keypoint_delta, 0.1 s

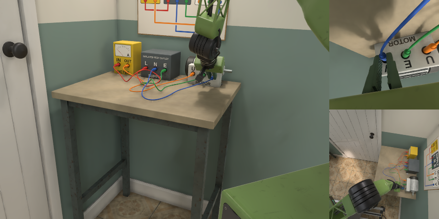R 218 286 1162, 29 67 68, -92 0 39, 12. Base. Camera 336, 1 35 94, 100 -3 0

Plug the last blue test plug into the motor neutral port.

R503500507490500505512500495 B500500500
